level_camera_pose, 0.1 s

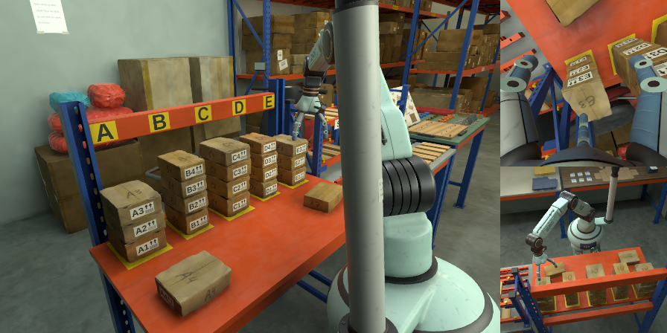R 210 311 1133, -8 100 1, -98 -8 15, 142, tips 0 -80 146, 69 40 146, -69 40 146. Base. Camera 545, -1 37 93, 100 2 0
R552578533492600501402492515142t500500500i500500500m500500500 B500500500

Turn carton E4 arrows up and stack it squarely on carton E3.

R559579523488599497403488478142
